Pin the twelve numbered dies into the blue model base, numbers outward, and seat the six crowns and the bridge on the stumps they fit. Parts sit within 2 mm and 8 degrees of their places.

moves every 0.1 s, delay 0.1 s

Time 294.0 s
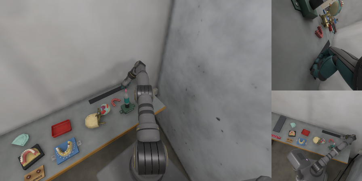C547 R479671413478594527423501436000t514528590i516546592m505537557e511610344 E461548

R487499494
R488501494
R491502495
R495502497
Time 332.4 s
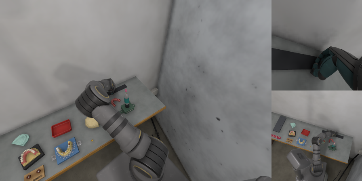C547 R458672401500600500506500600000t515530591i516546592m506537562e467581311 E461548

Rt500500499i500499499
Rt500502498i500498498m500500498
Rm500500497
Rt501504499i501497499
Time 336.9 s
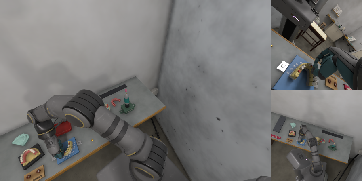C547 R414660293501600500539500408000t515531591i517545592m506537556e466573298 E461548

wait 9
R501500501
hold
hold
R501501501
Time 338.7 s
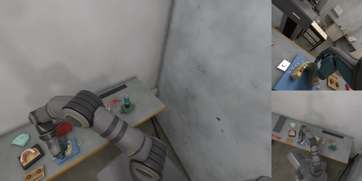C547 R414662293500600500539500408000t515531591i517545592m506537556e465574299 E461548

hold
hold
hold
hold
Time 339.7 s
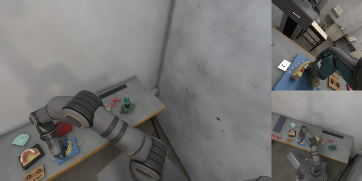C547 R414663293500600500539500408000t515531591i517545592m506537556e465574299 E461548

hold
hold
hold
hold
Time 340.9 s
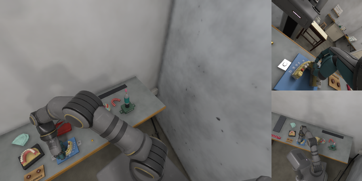C547 R414663293500600500539500408000t515530591i517546592m506537556e465575299 E461548

Rt500494500i499508500m500500502
Rt500496500m500500504
Rm500500505
Ri499501500m500500504
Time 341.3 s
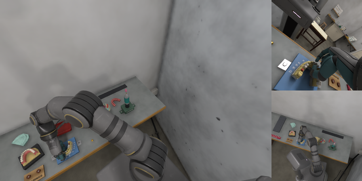C547 R414663293500600500539500408008t515525591i516554592m506537559e465575299 E461548

Ri499500499
hold
Rm500500501
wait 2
R501496500t500498499i500503500
R501493501
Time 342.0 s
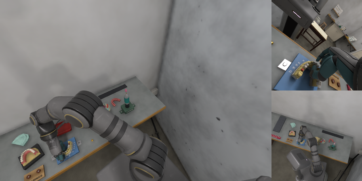C547 R414663293500600500539500408008t515524591i515554591m506537562e465575299 E461548

R502487502500504500500
R503483505500509500500
R506481509500519500500
R509482513500529500500
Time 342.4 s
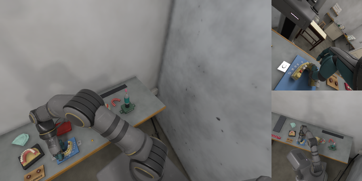C547 R415660294500600501535500406011t515523590i515557591m506537562e466573299 E461548

R512485518500541500500
R514489522500549500500
R515492524500554500500e535470496
R516494525500556500500e535472492
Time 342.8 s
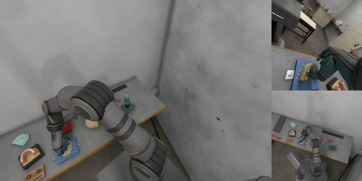C547 R418655300501600501487501401012t515522590i515557591m506537562e477563300 E461548

R516495525500557500500
R516495525500557500500
R516496524500553500500
R514497522500547500500
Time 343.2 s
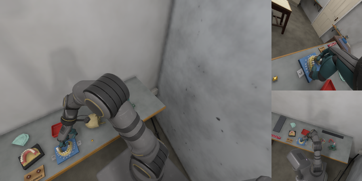C547 R422654306501600500439501421012t515522590i515557591m506537562e485557297 E461548

R511498517500537500500
R508499512500526500500
R505499507500516500500
hold
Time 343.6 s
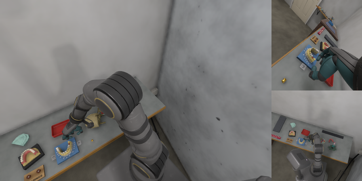C547 R425653311501600500413500451012t515522590i515557591m506537562e492553294 E461548

hold
R500500501
hold
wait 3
B496506500
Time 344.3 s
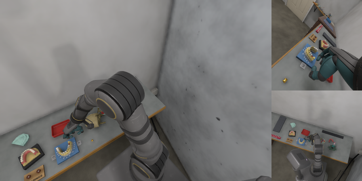C547 R426653312501600500411501455012t515522590i515557591m506537562e493552293 E461548

B490516500
B482530500
B476541500
B471549500
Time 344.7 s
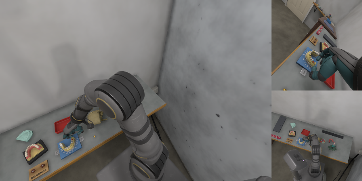C547 R424655311501600500411500455012t515522590i515557591m506537562e492555294 E461548

B467555500
B465558501
B465558501
B468554501
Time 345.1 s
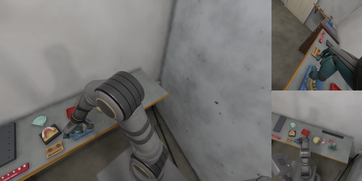C548 R422654311501600500410501456012t515522590i515557591m506537562e490553294 E461548

B471548500
B476540500
B483529500
B491516500
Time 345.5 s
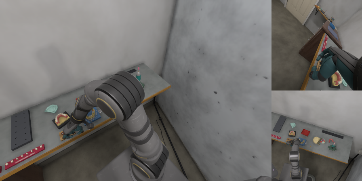C547 R422649316501600500411501455012t515522590i515557591m506537562e491548299 E461548

hold
R501500503
hold
hold
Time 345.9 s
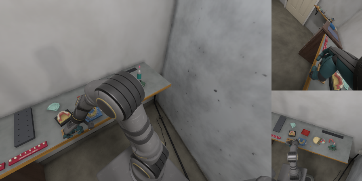C548 R424652313501600500411500455012t515522590i515557591m506537562e492552294 E461548

hold
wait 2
R504500507501500500500i500499500
R510500515502501501500t500503500i500497499m500500498
R520501530504502502500t499500500i500499500m499500500
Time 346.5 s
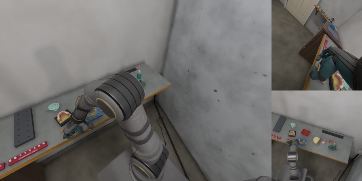C548 R424653313501600500411501455011t515522590i515557591m506537562e492552294 E461548

R529502544506503503500t500503499i500498499m500500499
R539504559508503504500t500500501i500499501m500500501
R546506570509504505500t500501500i500499500
R551509576510504505500t500502500i500497500m500500498
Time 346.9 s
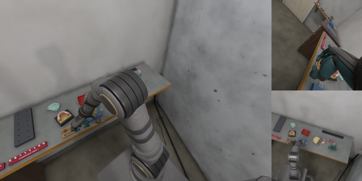C548 R431653324498600505410500457008t514524590i515555591m505537561e494551296 E461548

R552511578510505505500t500499500i500501500m500500501
R552514577511505504500i500501500m500500501
R549516574511505504500
R543518564509504503500
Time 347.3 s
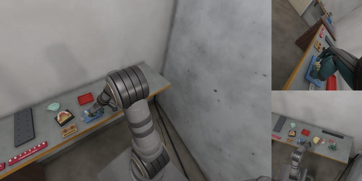C548 R446656348493599516408500461008t514524590i515555591m505537562e496554304 E461548

R535518552508503503500
R523516534
R514513520
R506508509502501500500
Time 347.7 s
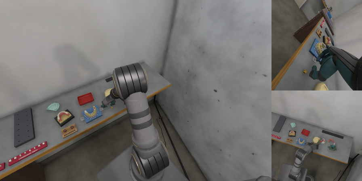C548 R458661365490597524406500465009t514524590i515555591m505537562e497559314 E461548

hold
hold
hold
hold
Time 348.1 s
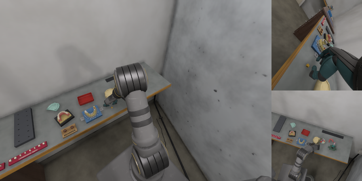C548 R459664368491596526406500465009t514524590i515555591m505537562e497560316 E461548

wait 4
R501501501
R501503501
R501507500500499500500
R501510499
R502513499500498500500
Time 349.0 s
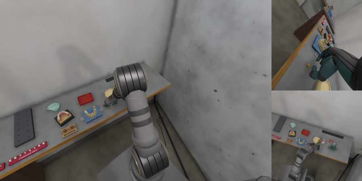C548 R460664368491596526406500465009t514524590i515555591m505537562e497560316 E461548

R502514500e495508508
R501515501
R500514502500499500500
R499511502
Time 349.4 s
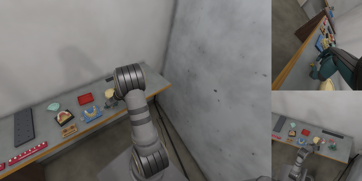C548 R460668368490596526407500464009t514524590i515555591m505537562e496562319 E461548

R500508502
hold
hold
hold
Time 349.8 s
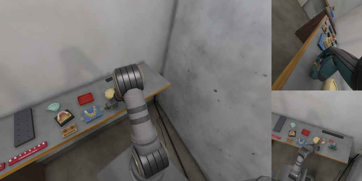C548 R460672368490596526407500463009t514524590i515555591m505537562e495564321 E461548

hold
R500500500
hold
R500501500
hold
hold
R500501501
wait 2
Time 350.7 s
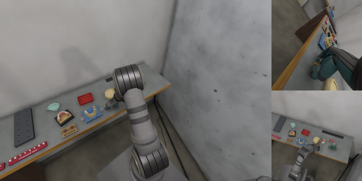C548 R460672368490596526407500463009t514524590i515555591m505537562e495565321 E461548

hold
Rt500505500i500496500
R500500500
Ri500496500
Ri500496501
Ri500496501
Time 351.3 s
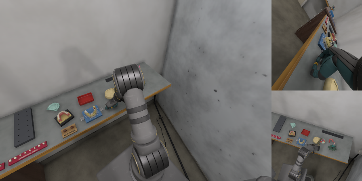C548 R460672368490596526407500463003t514528590i515551591m505537562e495565321 E461548

Rt500501500i500496500
Rt500503500i501495500
Rt500499500i500499500
Rt500501499i500498499m500500499
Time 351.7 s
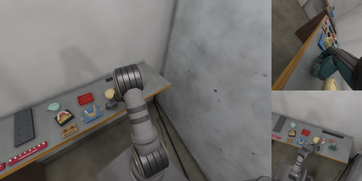C548 R460672368490596526407500463001t514529591i515548592m505537562e495565321 E461548

Rt501503498i501497498m500500497
hold
Rt501504499m500500497
Rt500502499i500498499m500500497
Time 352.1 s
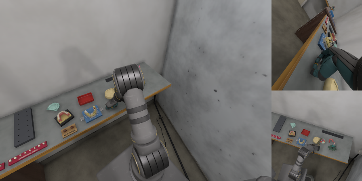C548 R460672368490596526407500463000t515529590i516547591m505537560e495565321 E461548

Ri500498500
hold
hold
R500499501
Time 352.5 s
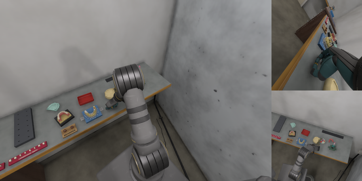C548 R460672368490596526407500463000t515529590i516547591m505537557e495565321 E461548

R500497501t500503499i500498499
R500494501i500497499
R500491500i500498499
R500489500
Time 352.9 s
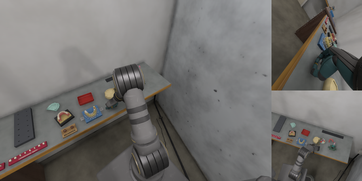C548 R460671368490596526407500463000t515529590i516547592m505537557e495564320 E461548

R500489500
R500491500
R500493500
R500495500
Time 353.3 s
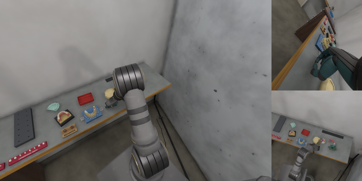C548 R460668368490596526407500463000t515529590i515547592m505537557e495562318 E461548

hold
hold
hold
hold
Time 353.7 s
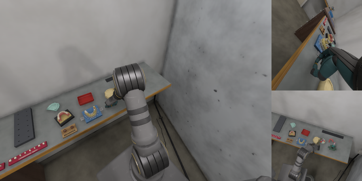C548 R460667368490596526407500463000t515529590i515547592m505537557e496562318 E461548

R500498500499500500500
R501495499498501500500
R502491496494506498500
R504489493489511497500
R505490488481519495500
R507492484474526494500
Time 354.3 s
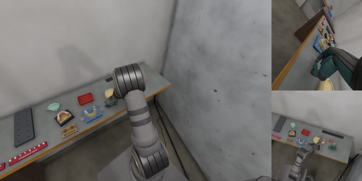C548 R460665367492597522405500467000t515529590i515547592m505537557e496561317 E461548

R507495484467532495500
R506497485463536498500
R505499489461537501500
R503500493461538505500
